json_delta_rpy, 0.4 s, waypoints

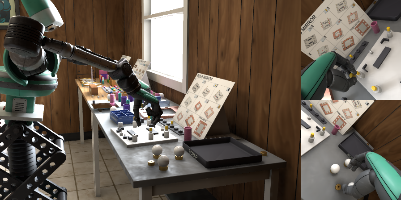R 444 -362 915, 0 0 -100, 98 17 0, 44, tips 15 17 124, 23 76 126, 7 76 125, -10 40 66, -21 39 60. L 544 70 892, 1 -1 -100, -94 33 -2, 3, tips 15 -37 124, 24 -55 125, 6 -56 125, -10 -42 56, -22 -42 51. Base. Camera 125 -1491 1222, 28 94 -19, 96 -28 -1

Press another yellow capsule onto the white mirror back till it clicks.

{"right": {"position": {"x": 0.0, "y": 0.0, "z": 0.3}, "rotation": {"roll": -0.1, "pitch": 0.0, "yaw": 0.0}, "grip": 0.46, "thumb": {"thumb_x": 0.0, "thumb_y": 0.1, "thumb_z": 0.0}, "index": {"index_x": 0.0, "index_y": 0.3, "index_z": -0.8}, "ring": {"ring_x": 0.0, "ring_y": 0.0, "ring_z": 0.2}, "little": {"little_x": 0.2, "little_y": 0.6, "little_z": -0.6}}, "left": {"position": {"x": -96.2, "y": -10.8, "z": -23.8}, "rotation": {"roll": 0.1, "pitch": 0.6, "yaw": -0.1}, "grip": 0.00, "thumb": {"thumb_x": 1.1, "thumb_y": -12.7, "thumb_z": -4.2}, "index": {"index_x": -1.7, "index_y": 7.2, "index_z": -2.8}, "middle": {"middle_x": -0.4, "middle_y": 6.1, "middle_z": -3.1}, "ring": {"ring_x": -0.5, "ring_y": 0.5, "ring_z": 0.4}, "little": {"little_x": 0.6, "little_y": 0.9, "little_z": 0.8}}, "base": {"forward": 0.0, "left": 0.1, "turn_left": 0.0}}
